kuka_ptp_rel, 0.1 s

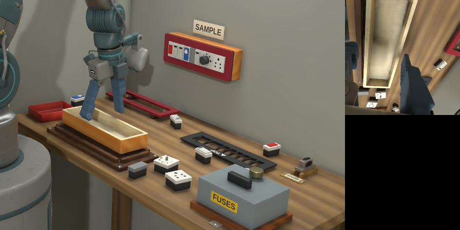R joints -38 20 129 -9 21 115, 392 268 87, 17 7 -98, 91 37 19, 90. Torso joints 139. Camera -10 -1122 581, 35 88 -33, 93 -35 7

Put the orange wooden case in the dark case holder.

PTP_REL {A1 -0.01, A2 0.85, A3 0.14, A4 -0.54, A5 -0.98, A6 0.58}
